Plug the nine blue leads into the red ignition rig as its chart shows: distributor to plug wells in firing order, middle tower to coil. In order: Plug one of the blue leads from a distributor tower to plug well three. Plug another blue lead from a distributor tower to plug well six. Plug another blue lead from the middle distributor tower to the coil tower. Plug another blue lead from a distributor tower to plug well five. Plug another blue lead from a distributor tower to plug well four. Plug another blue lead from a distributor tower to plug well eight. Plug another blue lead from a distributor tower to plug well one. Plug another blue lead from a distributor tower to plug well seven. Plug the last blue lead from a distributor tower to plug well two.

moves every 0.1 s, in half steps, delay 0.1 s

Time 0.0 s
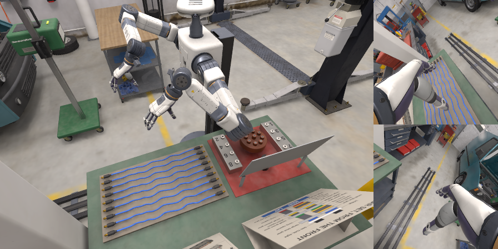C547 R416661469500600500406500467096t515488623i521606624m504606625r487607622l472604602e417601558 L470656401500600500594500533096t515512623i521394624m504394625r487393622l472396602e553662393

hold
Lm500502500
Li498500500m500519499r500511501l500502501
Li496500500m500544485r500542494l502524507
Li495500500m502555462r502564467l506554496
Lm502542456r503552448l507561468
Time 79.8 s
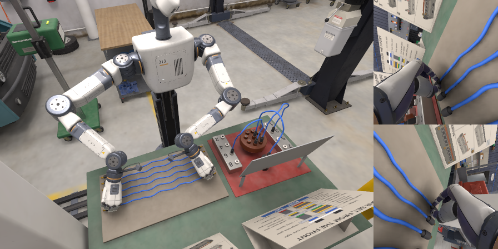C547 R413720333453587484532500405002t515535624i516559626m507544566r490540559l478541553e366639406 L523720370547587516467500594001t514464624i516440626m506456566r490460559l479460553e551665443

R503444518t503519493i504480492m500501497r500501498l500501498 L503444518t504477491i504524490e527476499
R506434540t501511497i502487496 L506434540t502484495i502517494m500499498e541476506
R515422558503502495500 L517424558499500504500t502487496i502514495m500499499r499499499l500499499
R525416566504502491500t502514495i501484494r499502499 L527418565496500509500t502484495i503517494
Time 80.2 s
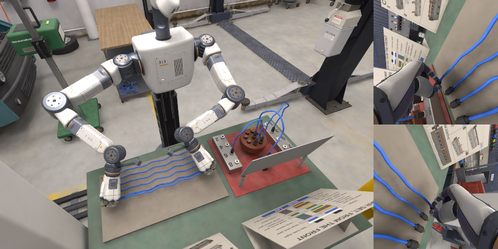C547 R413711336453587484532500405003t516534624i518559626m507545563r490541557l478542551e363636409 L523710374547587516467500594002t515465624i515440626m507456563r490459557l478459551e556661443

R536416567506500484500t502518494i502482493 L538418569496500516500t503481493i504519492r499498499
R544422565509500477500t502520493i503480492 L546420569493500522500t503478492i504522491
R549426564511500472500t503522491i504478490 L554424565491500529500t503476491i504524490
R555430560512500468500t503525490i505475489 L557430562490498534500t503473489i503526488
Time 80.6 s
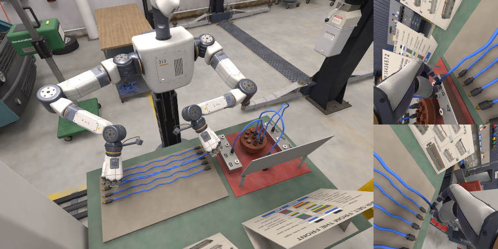C547 R420694350462592487531500405003t516534624i516558626m507545563r490543556l478542551e357632415 L530694387538592512468501595002t515465625i517441626m507455563r490458556l478458551e573658451

R560436557511500464500t503526489 L557436560491500535500t504473489i505525489e585490583
R566442555513500464500 L556442556491500535500
R572446554513500464500 L559444553489500536500
R575450553513500464500 L560448551489500538500
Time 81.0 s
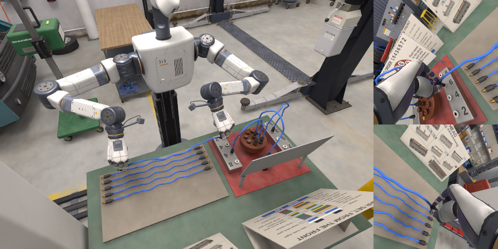C547 R433681362485599495531500405002t516535624i516559626m507545563r490543556l478542551e354630418 L540681399515599505467500595002t515465625i516441626m507455563r490457556l478458551e590656468

R579452552513500464500 L560452549489500536500
R585454550513500464500t503519493i504480492 L559454547489500536500
R587458548512500466500t502516494i503482493e519490477 L559458545488500534500t503476490i504523490
R589462548512500466500t502511497i502487496e524486471 L561460544490498534500t503484494i503516494
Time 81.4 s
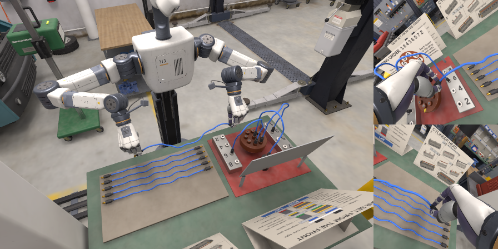C547 R450671373510599503531500405002t516535624i516559626m507545563r490543556l478542551e356628416 L551671409490599496467500595002t515465625i516441626m507455563r490457556l478458551e602655490

R590466545512500466500 L560464540490498534500t502488496i501513496
R591468543512500466500t502512496 L557466539490498534500t503488496i498513495
R595470542512500466500 L557470537488498532500t504487496
R595474542510500466500 L556472535490496532500
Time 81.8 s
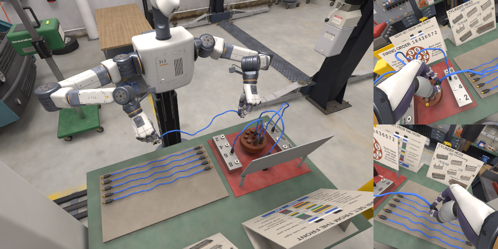C547 R469664383534594511531500405003t516534624i516559626m507545563r490543556l478542551e362627409 L562663417467594488466500594003t514465624i516440626m507455563r490457556l478458551e607651514

R597478541510500468500 L554474532490496532500i502513496
R599480539510502468500 L553476530490496532500
R602484536510502468500e571510449 L553480528489496530500
R602486536510504466500e578514451 L553484528489496530500
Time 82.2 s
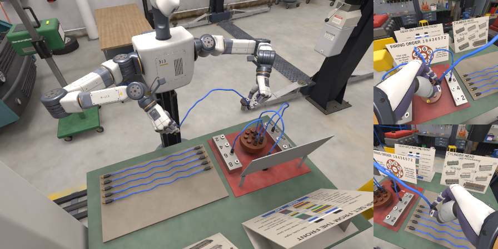C547 R490658392553583518531500405003t516534624i516559626m507545563r490543556l478542551e374628399 L573657424448583480464500593003t516465625i516440626m507455563r490457556l478458551e607641534

R602488536509506469500 L552486526487496530500t501487496
R602492534509508471500t501515495i502484494 L550488524487494530500t501486496i503514495
R607492530507508471500t501512496i502487495 L555490523489494528500t500487496i502513495
R608496528508508473500t501513496i502486495e616542470 L561496521490494525500
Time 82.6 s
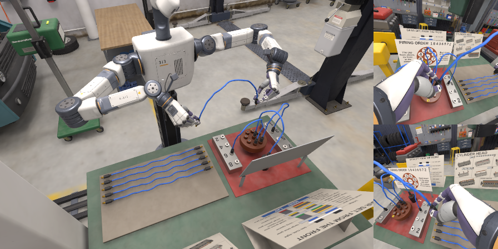C547 R511655399570568520527500404003t516534624i516559626m507545563r490543556l478542551e391632390 L582653429433569472462500592003t516465625i516440626m507455563r490457556l478458551e604627548

R607498524505510478500t501516495i503484494e616538477 L569502521491494521500
R609500524504512483500t501519494i503481493e627536486 L576508524492494517500i502513496
R608508520503514487500t502521492i504479491e629532496 L586518523495494512500
R607512516500514494500t502523491i504476490e627522505 L596526521497494505500
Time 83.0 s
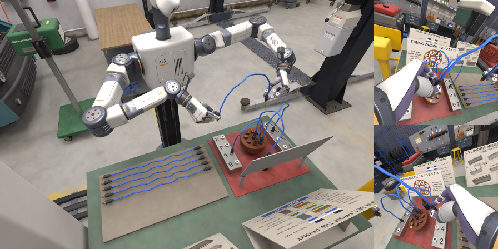C547 R534654404581555518521500402003t516534624i516559626m507545563r490543556l478542551e416640385 L596653433425556465458500591003t516466625i516440625m507455563r490457556l478458551e601620552

R601524509500514498500t503525489i504473488e617520513 L598542510500494500500
R596534502499516502500e611520521 L591556499500494498500
R586550499499516502500e598524527 L572574484502494500500t501486495i502514495
R578560497499514502500t505524490i505474488e582532531 L554588468502494500500t501487496i502513496
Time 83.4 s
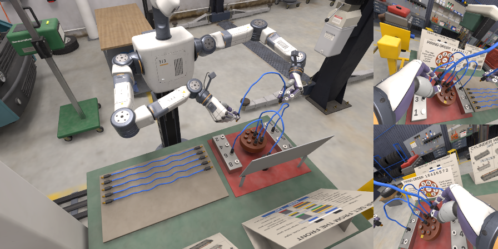C547 R555659406584554509511500401002t514535624i516559626m507545563r490543556l478542551e440645387 L615661436426554461454500589003t515465625i516440626m507455563r490457556l478458551e603626548

R563570496500512502500e561538530 L529594453t501486496i502514495
R549574498500510502500e549538529 L508596444t501483495i503517494
R534572497e533534525 L491590440t502481493i504520492
R525566500500504500500e521530519 L481582441t502478492i504522491
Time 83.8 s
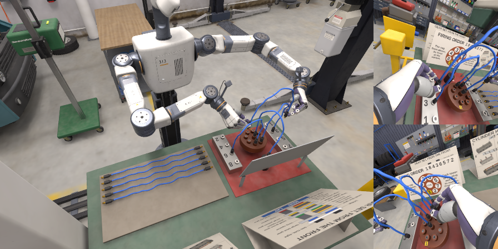C547 R569672405584555502502500400002t515535624i516559626m507545563r490543556l478542551e454652393 L623679427426555460452500588003t515465625i516440626m507455563r490457556l478458551e606642538

R515560502t503519493i503480492e513532517 L479570450t502476490i504524489
R509552502t503516494i502482493e504542517 L480560462t502478491i503523490
R504544501t503511497i502487496e497550519 L489548480t502480493i503520492
R502536501e494542516 L494538493t501488496i502513496
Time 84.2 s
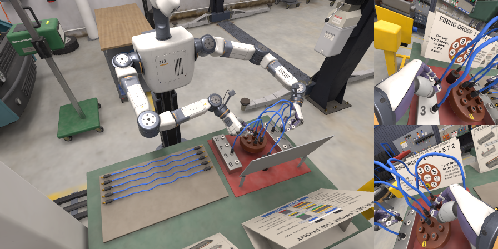C547 R573685405584555501501500400002t516535624i516559626m507545563r490543556l478542551e457659397 L619695417427555460452500588002t515465625i516441625m507455563r490457556l478458551e606653528

R500522500 L500522500
Rt501512496
Lt502487496
hold
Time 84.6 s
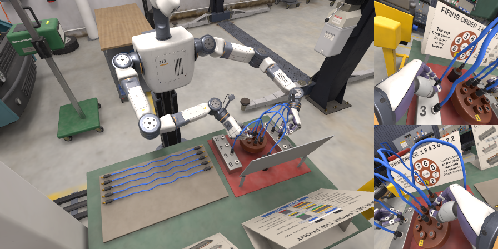C547 R573690405584555501501500400003t517534624i516559626m507545563r490543556l478542551e457664400 L619700416427555459451500587003t515465625i516440626m507455563r490457556l478458551e605656527

hold
R498506500493500496500 L500504502496500499500
R496510501488500493500e490526509 L500508502491500498500
R496512501490500494500e489532513 L499510502
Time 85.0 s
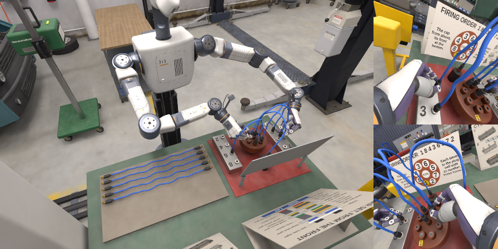C547 R573690405584554500501499400003t517534624i516559626m507545563r490543556l478542551e457665400 L619700416427555459451501587003t515465625i516440626m507455563r490457556l478458551e605656527

R498510500e493528512 L500508500
R500512498e496518507 L500510500
R500512498 L500512500
R500508500t500512496 L500508500
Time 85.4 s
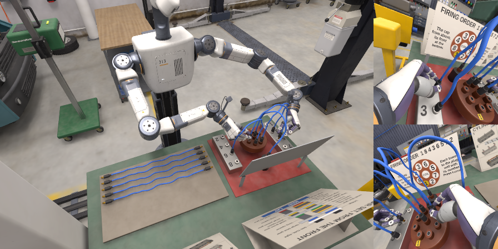C547 R573692405585552498501494400003t517534624i516559626m507545563r490543556l478542551e455670402 L619702416427554457451503587003t515465625i516440626m507455563r490457556l478458551e604658527

hold
hold
Rt500515495i503484494
Rt500517494i503482493
